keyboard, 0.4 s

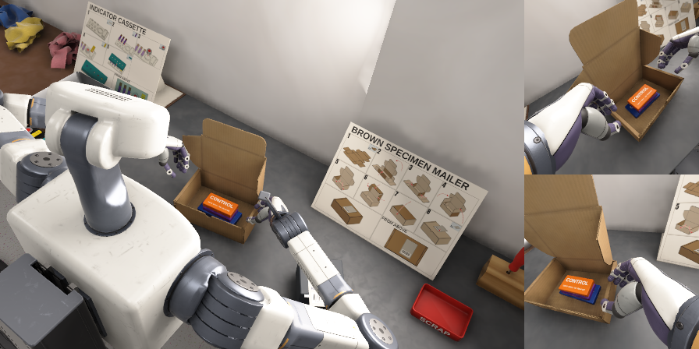R 44 1039 813, -64 72 28, 48 7 88, 39, tips 16 21 124, 21 75 125, 4 76 125, -12 77 122, -28 79 109. L -185 985 919, 23 94 -26, -76 1 -65, 20, tips 15 -29 124, 21 -64 125, 4 -64 125, -12 -65 122, -28 -67 109. Base. Camera 1134, 5 73 68, 100 -6 0

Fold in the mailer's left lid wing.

R> a1 f1 z4 L> a33 r11 w42 k11 q7 l11
